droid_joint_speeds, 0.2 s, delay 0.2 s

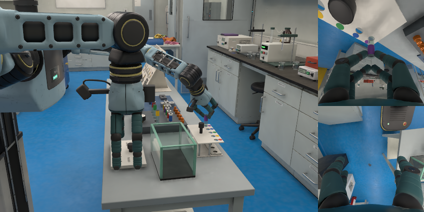R joints 23 109 -15 124 -71 88 117, 350 -383 279, 0 0 -100, 0 100 0, 112, tips 19 -66 131, 19 66 131, -19 66 131, -19 -66 131. L joints 83 26 -102 68 52 -74 8, 659 241 119, 43 40 -81, -70 72 -2, 11, tips 19 14 131, 19 -14 131, -19 -7 129, -19 8 129. Torso joints 729. Base. Camera 375 -918 540, 6 95 -32, 100 -7 0

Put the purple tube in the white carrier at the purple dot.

[-0.01, -0.01, 0.02, 0.00, 0.00, 0.01, 0.00, 0.00, 0.000, 0.000, 0.000, 0.000, 0.000, 0.000, 0.000, 0.000, 0.000, 0.000, 0.000, 0.000, -0.01, -0.01, 0.00, -0.02, 0.00, 0.01, -0.01, 1.00, 0.000, 0.000, 0.000, 0.000, 0.000, 0.000, 0.000, 0.000, 0.000, 0.000, 0.000, 0.000, 0.000, 0.000, 0.000, 0.00]
